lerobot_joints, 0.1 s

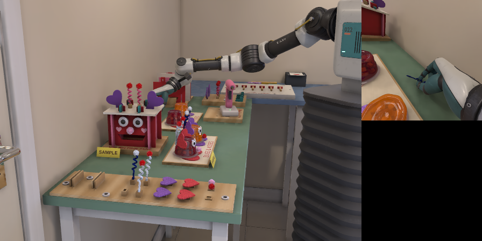R joints 18 61 51 104 -47 -40, 469 -646 23, 33 27 -90, 94 -18 29, 0, tips 15 37 124, 16 56 125, 7 45 62, -10 42 56, -22 42 51. Torso joints 360. Base. Camera 1149 830 434, -46 -85 -27, -88 48 0
{"j1.pos": 18.2, "j2.pos": 60.5, "j3.pos": 51.0, "j4.pos": 104.3, "j5.pos": -47.2, "j6.pos": -39.7, "grip.pos": 0, "thumb_x.pos": 15.3, "thumb_y.pos": 37.2, "thumb_z.pos": 124.0, "index_x.pos": 16.1, "index_y.pos": 55.9, "index_z.pos": 124.9, "middle_x.pos": 6.6, "middle_y.pos": 45.4, "middle_z.pos": 62.4, "ring_x.pos": -10.5, "ring_y.pos": 42.3, "ring_z.pos": 56.0, "little_x.pos": -22.1, "little_y.pos": 42.1, "little_z.pos": 50.9, "t1.pos": 359.7, "forward.pos": 0.0, "left.pos": 0.0, "turn_left.pos": 0.0}

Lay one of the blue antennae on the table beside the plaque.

{"j1.pos": 18.9, "j2.pos": 59.9, "j3.pos": 49.7, "j4.pos": 104.3, "j5.pos": -47.5, "j6.pos": -40.9, "grip.pos": 1, "thumb_x.pos": 16.5, "thumb_y.pos": 47.0, "thumb_z.pos": 120.8, "index_x.pos": 18.0, "index_y.pos": 45.6, "index_z.pos": 121.6, "middle_x.pos": 6.5, "middle_y.pos": 45.4, "middle_z.pos": 62.2, "ring_x.pos": -10.2, "ring_y.pos": 42.1, "ring_z.pos": 56.1, "little_x.pos": -21.6, "little_y.pos": 41.7, "little_z.pos": 51.0, "t1.pos": 359.7, "forward.pos": 0.1, "left.pos": 0.0, "turn_left.pos": 0.0}
